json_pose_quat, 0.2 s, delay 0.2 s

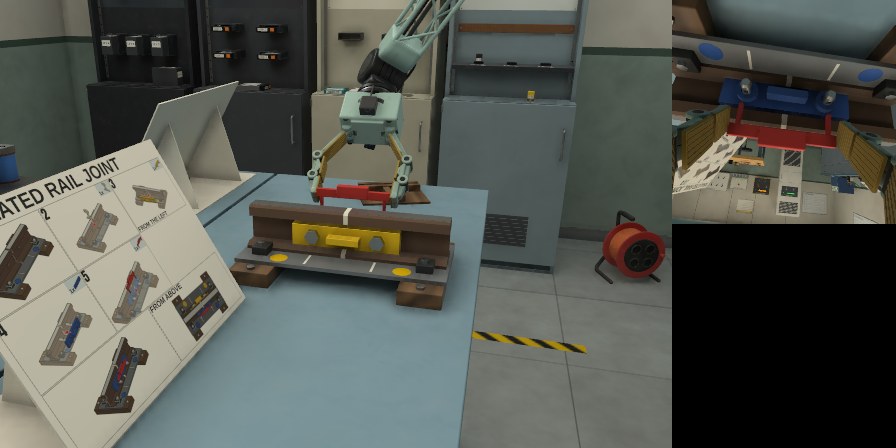R 882 -60 128, -2 82 -58, -100 -2 1, 139. Camera 631 1007 470, 24 -91 -34, -97 -26 0
{"arm": {"position": [0.882, -0.060, 0.128], "rotation": [0.320, -0.631, 0.624, 0.331], "gripper": 0.139}}

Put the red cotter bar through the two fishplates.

{"arm": {"position": [0.881, -0.058, 0.122], "rotation": [0.325, -0.629, 0.625, 0.330], "gripper": 0.125}}
